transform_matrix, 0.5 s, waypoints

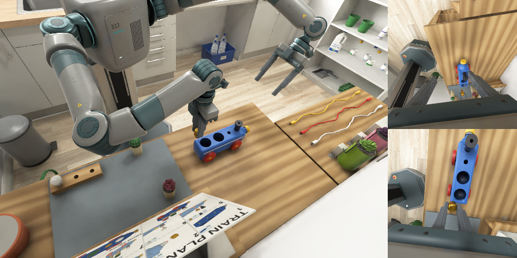R 605 -112 924, -1 -1 -100, 92 -40 -1, 25. L 710 235 1001, -22 -51 -83, 92 -40 0, 99. Base. Camera 844 -518 1506, -34 54 -77, 79 60 7
right matrix: 0.403 0.915 -0.013 0.605 0.915 -0.403 -0.006 -0.112 -0.010 -0.009 -1.000 0.924; gripper: 0.025
left matrix: 0.335 0.916 -0.222 0.710 0.758 -0.402 -0.513 0.235 -0.559 0.003 -0.829 1.001; gripper: 0.099
base: 0.000 0.000 0.000

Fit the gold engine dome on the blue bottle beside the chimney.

right matrix: 0.411 0.911 0.001 0.673 0.911 -0.411 0.000 -0.010 0.001 0.001 -1.000 0.920; gripper: 0.000
left matrix: 0.336 0.915 -0.222 0.710 0.759 -0.403 -0.512 0.235 -0.558 0.003 -0.830 1.001
